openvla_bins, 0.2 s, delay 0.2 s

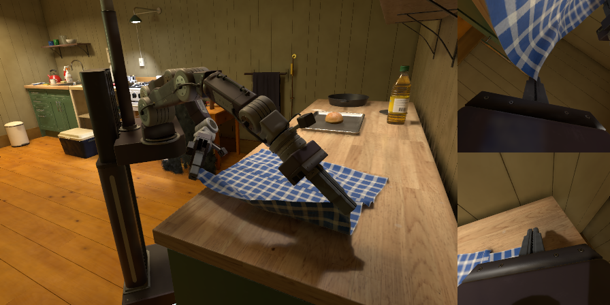R 235 105 539, 65 72 -24, -60 29 -74, 2. L -103 64 799, -8 58 -81, 28 -77 -58, 2. Camera 1297, -5 -93 -35

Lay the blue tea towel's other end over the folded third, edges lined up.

135 118 134 122 121 128 10 137 112 137 134 109 145 11
